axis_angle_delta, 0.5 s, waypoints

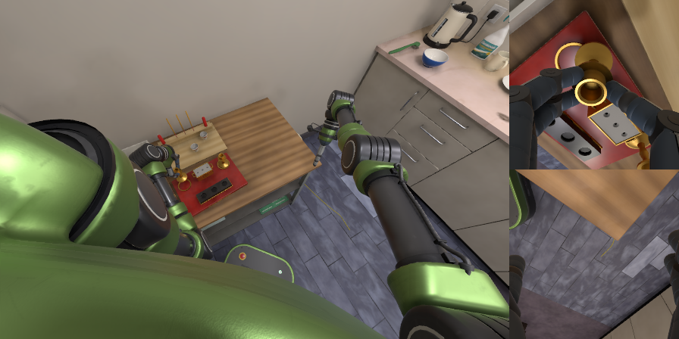R 663 -77 170, 0 0 -100, 100 0 0, 126, tips 0 -75 146, 12 74 147, -12 74 147. L 352 504 135, 0 0 -100, 97 22 0, 18, tips 0 17 145, 12 -18 146, -12 -18 146. Base. Camera 94 24 911, 44 17 -88, 35 -94 0

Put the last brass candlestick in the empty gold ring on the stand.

right position: 0.0 0.0 0.0; rotation: 0.43 -0.90 0.05 0.1
left position: -2.2 -2.0 -0.3; rotation: -0.08 0.08 0.99 5.4; gripper: 0.3; thumb: 0.0 -1.5 -0.6; index: 0.0 1.2 -0.4; middle: 0.0 1.1 -0.4
base: 0.0 0.0 0.0
